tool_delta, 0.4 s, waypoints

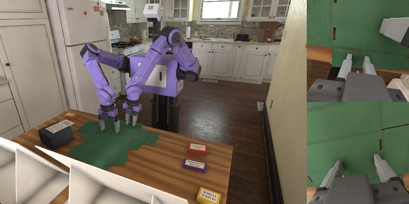R -246 568 910, 0 100 -1, -95 0 31, 80. L -135 559 965, -13 99 4, -94 -13 30, 30. Base. Camera 582, -1 41 91, 100 1 0

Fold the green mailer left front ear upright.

R499500511500499500500 L516499474500500500499 B500500500
